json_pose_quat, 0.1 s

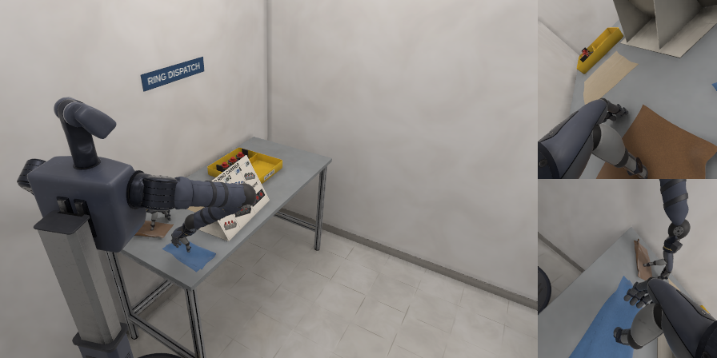R 380 -97 77, 13 -5 -99, 35 94 0, 50, tips 15 15 124, 21 79 125, 4 79 125, -12 80 122, -28 82 109. L 600 136 14, 1 -1 -100, -90 43 -1, 96, tips 15 10 124, 21 -100 126, 4 -103 125, -13 -103 122, -28 -102 104. Base. Camera -835 -792 1246, 84 20 -51, 23 -97 0
{"right": {"position": [0.380, -0.097, 0.077], "rotation": [0.069, 0.176, 0.982, -0.014], "gripper": 0.050, "thumb": [0.015, 0.015, 0.124], "index": [0.021, 0.079, 0.125], "middle": [0.004, 0.079, 0.125], "ring": [-0.012, 0.080, 0.122], "little": [-0.028, 0.082, 0.109]}, "left": {"position": [0.600, 0.136, 0.014], "rotation": [0.001, -0.536, 0.844, -0.004], "gripper": 0.096, "thumb": [0.015, 0.010, 0.124], "index": [0.021, -0.100, 0.126], "middle": [0.004, -0.103, 0.125], "ring": [-0.013, -0.103, 0.122], "little": [-0.028, -0.102, 0.104]}, "base": [0.000, 0.000, 0.000]}

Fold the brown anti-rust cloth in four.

{"right": {"position": [0.381, -0.097, 0.077], "thumb": [0.015, 0.014, 0.124], "middle": [0.004, 0.080, 0.126]}, "left": {"position": [0.612, 0.131, 0.013], "rotation": [0.001, -0.468, 0.884, -0.004], "gripper": 0.093, "thumb": [0.015, 0.006, 0.125], "index": [0.021, -0.102, 0.125], "middle": [0.005, -0.103, 0.125], "little": [-0.028, -0.101, 0.104]}}
